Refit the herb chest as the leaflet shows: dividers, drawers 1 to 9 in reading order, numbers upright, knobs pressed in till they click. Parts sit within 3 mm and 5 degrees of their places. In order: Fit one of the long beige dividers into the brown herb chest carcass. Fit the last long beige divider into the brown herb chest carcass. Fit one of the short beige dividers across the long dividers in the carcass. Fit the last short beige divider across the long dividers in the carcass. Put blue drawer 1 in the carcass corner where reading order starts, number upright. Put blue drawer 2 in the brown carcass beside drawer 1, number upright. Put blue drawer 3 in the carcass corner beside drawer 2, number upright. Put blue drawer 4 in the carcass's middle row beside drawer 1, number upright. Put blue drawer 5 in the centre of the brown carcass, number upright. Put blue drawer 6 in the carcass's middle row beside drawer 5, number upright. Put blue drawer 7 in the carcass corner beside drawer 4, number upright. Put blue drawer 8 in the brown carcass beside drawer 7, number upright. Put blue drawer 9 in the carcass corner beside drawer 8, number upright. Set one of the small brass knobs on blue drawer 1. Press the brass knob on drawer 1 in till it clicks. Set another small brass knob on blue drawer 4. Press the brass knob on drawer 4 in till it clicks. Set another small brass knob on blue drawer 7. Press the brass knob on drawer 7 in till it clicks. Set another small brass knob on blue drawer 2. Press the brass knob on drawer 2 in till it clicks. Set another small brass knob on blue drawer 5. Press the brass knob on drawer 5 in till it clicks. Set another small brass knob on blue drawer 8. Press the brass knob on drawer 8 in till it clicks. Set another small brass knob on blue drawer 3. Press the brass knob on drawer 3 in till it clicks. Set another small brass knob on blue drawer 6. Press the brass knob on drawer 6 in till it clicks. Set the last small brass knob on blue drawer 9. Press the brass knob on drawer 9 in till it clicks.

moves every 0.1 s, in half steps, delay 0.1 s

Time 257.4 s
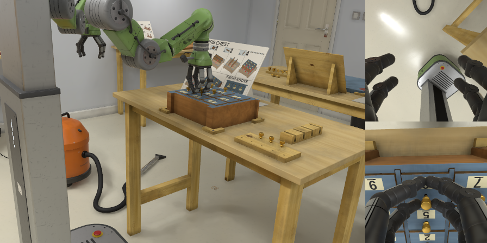C518 R517574585500600500439500579000t518493646i518506646m482514647r482486647e467535532 L390561692500600500598500478083t518549646i518450646m482451647r482550647e389517617

hold
hold
R499504497
R499508497
R499510497
R499508497m500495498
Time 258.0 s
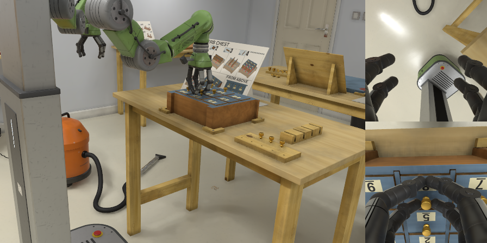C518 R517576585500600500439500579000t518493646i518506646m482514647r482486647e466535531 L390560691500600500598500478083t518549646i518450646m482451647r482550647e389517617

Rt500498500i500501500m500497499r500503499
Rt500492500i500508500m500502499r500499499
Rt500489501i500512501m500505500r500496500
Ri500511501m500505500r500495500
Rt500495500
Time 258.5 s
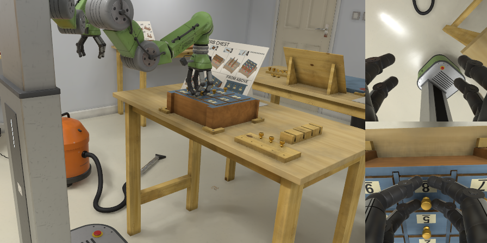C518 R517577585500600500439500579009t518486646i518512646m482516646r482484646e466536531 L390560691500600500598500478083t518549646i518450646m482451647r482550647e389517617

Rr500498500
hold
hold
R499488497
R499478497t500502500i500496500m500497500r500502500
